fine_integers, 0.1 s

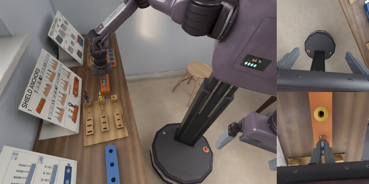R 61 -650 90, 0 0 -100, -60 80 0, 7. L 375 -18 384, 0 0 -100, 0 -100 0, 110. Base. Camera 593 -226 730, -63 -22 -75, -39 92 5
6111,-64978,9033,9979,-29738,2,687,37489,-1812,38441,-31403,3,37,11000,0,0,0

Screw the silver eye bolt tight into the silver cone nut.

6145,-65036,8806,9541,-29923,-49,0,37516,-1981,38456,-31403,3,23,11000,0,-4,1
